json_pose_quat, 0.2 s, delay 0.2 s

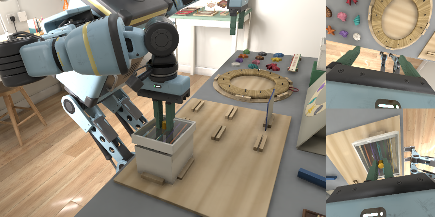R 487 -418 131, 0 -2 -100, -100 -1 0, 16. L 469 250 211, 0 0 -100, 0 -100 0, 110. Base. Camera 763 -898 474, -44 76 -48, 88 48 -5
{"right": {"position": [0.487, -0.418, 0.131], "rotation": [0.004, 0.712, -0.703, 0.007], "gripper": 0.016}, "left": {"position": [0.469, 0.250, 0.211], "rotation": [0.001, 1.000, 0.001, 0.000], "gripper": 0.110}, "base": [0.000, 0.000, 0.000]}

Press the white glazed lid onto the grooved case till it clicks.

{"right": {"position": [0.488, -0.419, 0.146], "rotation": [-0.001, 0.709, -0.705, -0.021], "gripper": 0.001}, "left": {"position": [0.469, 0.249, 0.211], "rotation": [0.000, 1.000, 0.001, 0.000]}}
